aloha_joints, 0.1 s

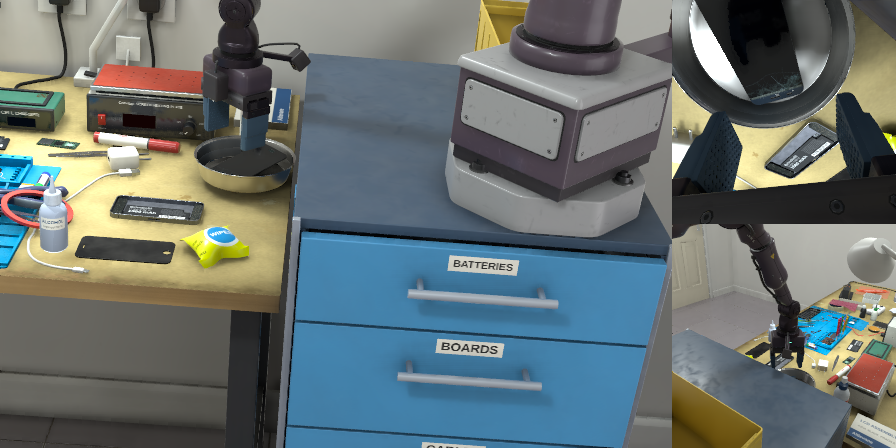R joints -5 71 15 82 -31 31 -52, 439 120 95, 0 -1 -100, -100 3 0, 72. Camera -682 1095 711, 61 -65 -45, -70 -71 8
[-0.082, 1.244, 0.268, 1.437, -0.533, 0.533, -0.903, 0.77]

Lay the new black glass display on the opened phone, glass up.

[-0.223, 1.237, 0.228, 1.450, -0.453, 0.507, -0.666, 0.77]
